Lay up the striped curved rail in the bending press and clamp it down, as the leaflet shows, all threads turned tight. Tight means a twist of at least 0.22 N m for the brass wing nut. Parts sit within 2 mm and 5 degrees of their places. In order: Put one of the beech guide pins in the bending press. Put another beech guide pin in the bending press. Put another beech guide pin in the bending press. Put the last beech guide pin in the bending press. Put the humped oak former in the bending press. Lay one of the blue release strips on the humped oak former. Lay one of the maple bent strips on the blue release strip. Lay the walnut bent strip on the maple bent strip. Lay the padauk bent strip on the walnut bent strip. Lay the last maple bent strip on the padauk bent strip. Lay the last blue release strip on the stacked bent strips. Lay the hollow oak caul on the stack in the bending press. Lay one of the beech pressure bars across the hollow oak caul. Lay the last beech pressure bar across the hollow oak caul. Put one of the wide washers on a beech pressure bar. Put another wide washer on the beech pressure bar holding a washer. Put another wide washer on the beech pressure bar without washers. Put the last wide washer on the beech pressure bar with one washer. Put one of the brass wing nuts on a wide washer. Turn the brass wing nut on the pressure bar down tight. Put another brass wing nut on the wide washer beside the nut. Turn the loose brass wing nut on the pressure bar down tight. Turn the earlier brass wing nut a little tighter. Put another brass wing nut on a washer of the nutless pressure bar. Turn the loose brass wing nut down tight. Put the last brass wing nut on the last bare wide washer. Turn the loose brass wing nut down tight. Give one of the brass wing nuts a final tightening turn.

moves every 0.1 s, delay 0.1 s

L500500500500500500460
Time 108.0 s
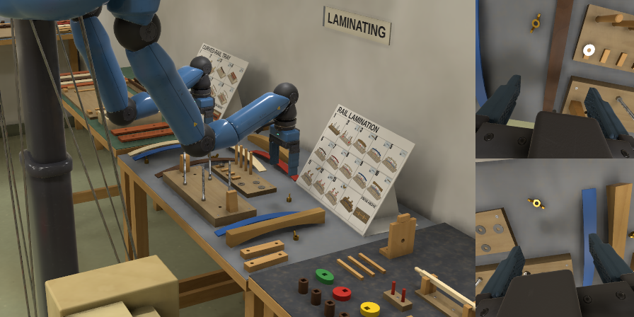C521 R533704752500600500549500413094e471664705 L466704836500600500549500413094e405670790

R499499496 L504500500500500500460
R498498489 L509500499500500499460
R497496479501500499500 L518501499500500500460
R496495469502500497500 L527502498499500502460
R495494462503500495500 L536502497499500502460
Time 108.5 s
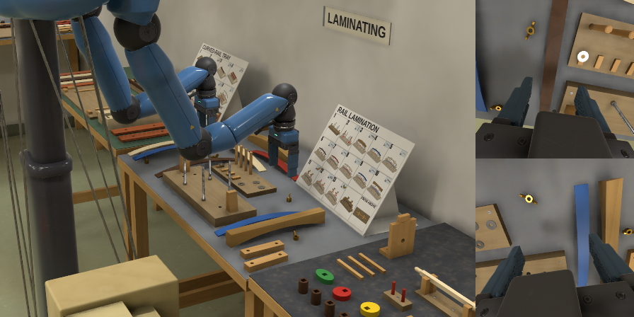C521 R532702745501600501549500413094e469665702 L472705836499600500549500413055e408669791

R495494460503500495500 L543502498500500499500
R495494457502500494500 L542503498501500498500
R494493454501500494500 L536504498
R494492452501500495500 L526504499
R494492451500500495500 L517504499
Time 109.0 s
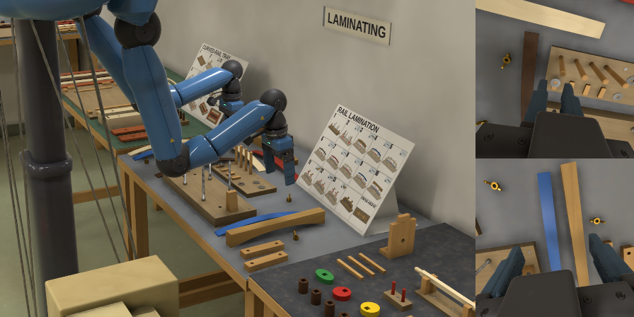C521 R529699721512599506550499413094e456672689 L493707834499600500549500413023e424662796

R493492451499501495500 L509504499
R493492451498501495500 L503501500
R493492450497500496500
R494492450496500497500
R494493450496501497500
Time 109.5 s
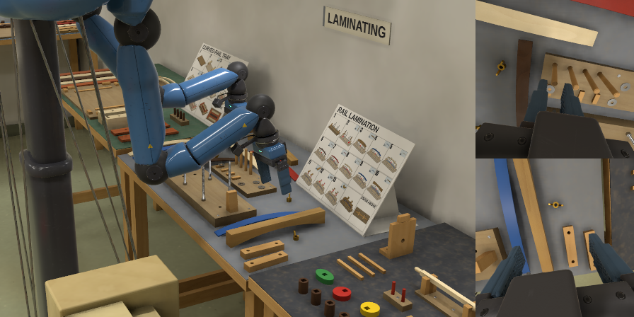C521 R525694694521598504549493413094e443674681 L497708834500600500549500413023e427660797

R494493450496501497500
R494493453496501497500
R495493459495501498500
R496495468496500499500
R497497478497500499500
